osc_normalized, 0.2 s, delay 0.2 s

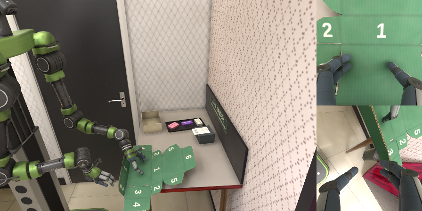R 376 -127 911, 63 2 -78, 73 -34 59, 50, tips 0 -34 146, 12 33 147, -12 33 147. L 551 26 882, 52 1 -85, -7 -100 -6, 84, tips 0 51 145, 12 -50 147, -12 -51 147. Base. Camera 693 -974 1797, -2 89 -45, 100 -2 -6

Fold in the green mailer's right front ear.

[0.106, -0.011, 0.037, 0.004, 0.011, 0.003, 0.21, 0.000, 0.000, 0.000, 0.000, 0.000, 0.000, 0.000, 0.000, 0.000, -0.002, -0.003, 0.000, -0.004, -0.016, -0.013, -0.33, 0.000, 0.000, 0.000, 0.000, 0.000, 0.000, 0.000, 0.000, 0.000, 0.000, 0.000, 0.000]
